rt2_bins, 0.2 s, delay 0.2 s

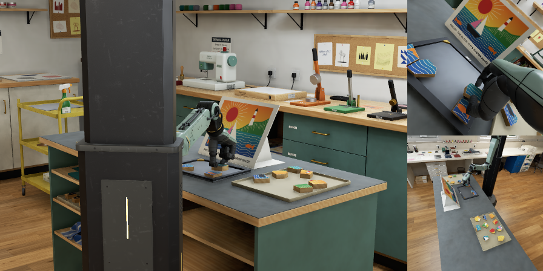R 595 -184 42, 1 2 -100, 88 -48 0, 16, tips 22 32 129, 23 79 131, 8 54 76, -14 51 68. Base. Camera -1591 -321 599, 98 9 -20, 9 -100 0

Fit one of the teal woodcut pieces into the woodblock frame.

0 128 128 124 128 128 128 253 128 128 128 128 128 128 128 128 128 128 128 128 128 128 128
